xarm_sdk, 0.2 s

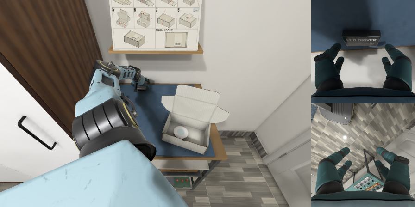R 369 -210 319, 7 2 -100, 96 28 7, 59, tips 18 -37 131, 19 38 131, -19 38 131, -19 -37 131. L 347 816 52, 35 47 -81, -80 59 0, 98, tips 18 57 131, 19 -57 132, -19 -57 132, -19 57 132. Base. Head 63 46. Camera 89 74 650, 31 62 -72, 89 -46 0
right.set_servo_cartesian([369.4, -209.6, 319.0, 175.9, 0.3, 106.3])
right.set_gripper_position(448)
right.move_thumb(18.2, -37.5, 131.1)
right.move_index(18.6, 37.5, 131.0)
right.move_middle(-18.6, 37.6, 130.6)
right.move_ring(-18.6, -37.4, 131.0)
left.set_servo_cartesian([347.2, 816.2, 51.7, 179.9, 35.5, -126.5])
left.set_gripper_position(743)
left.move_thumb(18.2, 56.6, 131.2)
left.move_index(18.6, -57.2, 131.6)
left.move_middle(-18.6, -57.1, 131.6)
left.move_ring(-18.6, 56.7, 131.5)
base.move(0.0, 0.0, 0.0)
head.move(62.9, 46.0)

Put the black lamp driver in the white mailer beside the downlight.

right.set_servo_cartesian([369.5, -209.6, 318.9, 175.9, 0.2, 106.2])
right.move_thumb(18.2, -37.6, 131.1)
right.move_index(18.6, 37.7, 131.0)
right.move_middle(-18.6, 38.4, 130.4)
right.move_ring(-18.6, -37.8, 131.1)
left.set_servo_cartesian([346.5, 820.5, 37.4, 179.7, 35.9, -126.4])
left.set_gripper_position(668)
left.move_thumb(18.2, 50.6, 132.2)
left.move_index(18.6, -49.2, 132.6)
left.move_middle(-18.6, -49.1, 132.6)
left.move_ring(-18.6, 48.7, 132.6)
